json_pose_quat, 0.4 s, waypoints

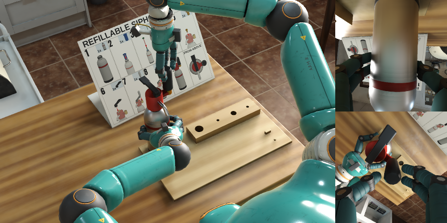R 530 -273 1145, -1 0 -100, 46 -89 0, 33, tips 0 -25 145, 12 25 146, -12 25 146. L 537 -232 959, 74 -50 -44, 56 83 -1, 64, tips 0 45 145, 12 -36 147, -12 -36 147. Base. Camera -118 390 1916, 50 -50 -71, -75 -66 -6
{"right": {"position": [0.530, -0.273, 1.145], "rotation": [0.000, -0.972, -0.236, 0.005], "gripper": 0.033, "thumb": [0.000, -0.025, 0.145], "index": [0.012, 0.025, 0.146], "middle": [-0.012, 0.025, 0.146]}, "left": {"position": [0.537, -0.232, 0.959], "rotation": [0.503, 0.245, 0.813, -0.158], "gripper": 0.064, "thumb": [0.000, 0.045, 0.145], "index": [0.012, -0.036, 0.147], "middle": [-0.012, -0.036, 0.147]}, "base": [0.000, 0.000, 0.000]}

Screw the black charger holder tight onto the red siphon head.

{"right": {"position": [0.529, -0.274, 1.145], "rotation": [0.002, -0.759, -0.651, 0.005], "gripper": 0.034, "thumb": [0.000, -0.026, 0.145]}, "left": {"rotation": [0.503, 0.245, 0.813, -0.159], "gripper": 0.049, "thumb": [0.000, 0.007, 0.135], "index": [0.012, -0.005, 0.138], "middle": [-0.012, -0.006, 0.139]}}
